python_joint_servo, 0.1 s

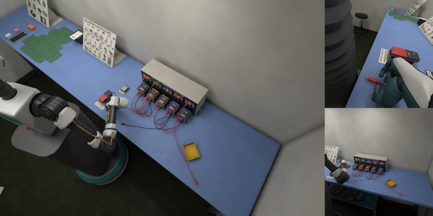R joints -17 39 120 78 -83 -36, 240 -224 26, -36 18 -91, 46 89 -1, 11, tips 17 29 106, 18 66 107, 6 44 74, -10 40 66, -22 39 60. Torso joints 442. Base. Camera -210 -829 1207, 46 17 -87, 30 -95 -3
arm.servo_j([-0.300, 0.682, 2.090, 1.359, -1.455, -0.637])
arm.gripper.move(0.011)
arm.move_thumb(0.017, 0.029, 0.106)
arm.move_index(0.018, 0.066, 0.107)
arm.move_middle(0.006, 0.044, 0.074)
arm.move_ring(-0.010, 0.040, 0.066)
arm.move_little(-0.022, 0.039, 0.060)
torso.move(0.442)
base.move(0.000, 0.000, 0.000)

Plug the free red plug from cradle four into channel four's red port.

arm.servo_j([-0.313, 0.650, 2.090, 1.326, -1.449, -0.636])
arm.move_index(0.017, 0.066, 0.108)
arm.move_middle(0.007, 0.044, 0.074)
arm.move_ring(-0.010, 0.041, 0.065)
arm.move_little(-0.021, 0.040, 0.059)
